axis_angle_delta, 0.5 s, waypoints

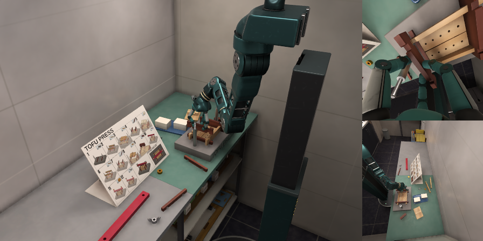R 371 -248 142, 0 7 -100, -90 -43 -4, 32, tips 0 -33 153, 6 4 152, -28 16 153. Base. Camera -171 987 1001, 40 -75 -53, -89 -47 -1

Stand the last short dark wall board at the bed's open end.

position: -0.1 0.0 -1.8; rotation: 0.44 -0.89 0.09 0.2; gripper: 3.1; thumb: 0.0 0.1 0.0; index: -1.4 -0.9 -1.0; middle: 0.1 -0.1 0.0
